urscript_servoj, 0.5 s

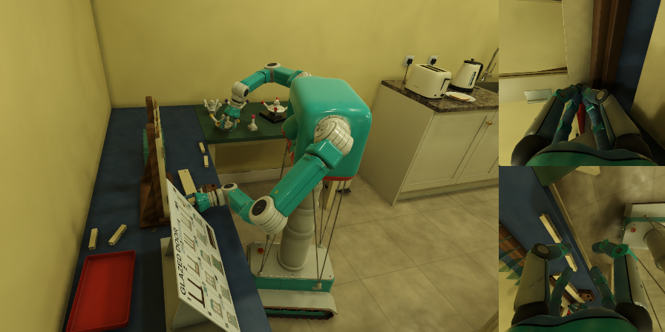R joints 45 78 -53 127 69 -68 -70, 409 -302 889, 29 15 -95, -64 76 -7, 44, tips 0 -29 123, 29 0 123, 0 28 123, -29 0 123. L joints 40 38 -75 94 -33 -80 153, 560 253 807, 94 27 -19, 7 -72 -69, 0, tips 0 6 125, 7 0 125, 0 -6 125, -8 0 124. Torso joints 434. Base. Camera 334 1111 1585, -4 -84 -55, -100 0 7
servoj([0.7925, 1.3590, -0.9194, 2.2197, 1.2086, -1.1874, -1.2165]) # right
rq_move(167) # right
set_thumb([0.000, -0.029, 0.123]) # right
set_index([0.029, 0.000, 0.123]) # right
set_middle([0.000, 0.028, 0.123]) # right
set_ring([-0.029, 0.000, 0.123]) # right
servoj([0.6969, 0.6660, -1.3016, 1.6357, -0.5725, -1.3909, 2.6689]) # left
rq_move(255) # left
set_thumb([0.000, 0.006, 0.125]) # left
set_index([0.007, 0.000, 0.125]) # left
set_middle([0.000, -0.006, 0.125]) # left
set_ring([-0.008, 0.000, 0.124]) # left
set_torso([0.434])
set_base([0.000, 0.000, 0.0000])

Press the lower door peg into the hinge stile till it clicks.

servoj([0.7950, 1.3542, -0.9208, 2.2141, 1.2096, -1.1899, -1.2186]) # right
rq_move(166) # right
servoj([0.7101, 0.6662, -1.2888, 1.5979, -0.5596, -1.3571, 2.6736]) # left
set_thumb([0.000, 0.000, 0.121]) # left
set_index([-0.002, 0.000, 0.121]) # left
set_middle([0.000, 0.002, 0.121]) # left
set_ring([0.001, 0.000, 0.120]) # left
set_base([0.000, 0.000, 0.0005])
